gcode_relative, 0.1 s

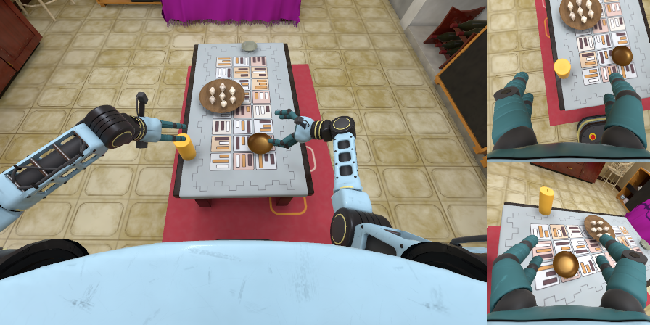R 547 -119 253, 39 79 -48, 91 -24 34, 88, tips 19 -52 131, 19 52 131, -19 52 131, -19 -52 131. L 479 255 334, 56 -8 -83, -13 -99 1, 112, tips 19 66 131, 19 -66 131, -19 -66 131, -19 66 131. Camera 104 -3 860, 45 1 -89, 1 -100 0

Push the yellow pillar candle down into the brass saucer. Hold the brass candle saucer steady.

T1 G91 G1 X8.1 Y2.1 Z2.2 A4.0 B1.6 C-5.2 S87.5
T2 G91 G1 X6.6 Y4.0 Z2.4 A-0.1 B-1.8 C-0.3 S111.7
